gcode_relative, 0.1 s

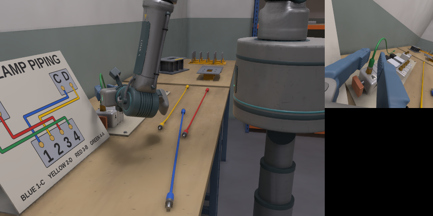R 538 261 136, 75 -66 -7, -66 -75 0, 23. Base. Camera 21 1154 374, 33 -90 -28, -94 -35 0

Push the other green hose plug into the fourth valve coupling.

G91 G1 X7.6 Y-11.2 Z17.8 A2.8 B3.2 C-2.0 S27.4
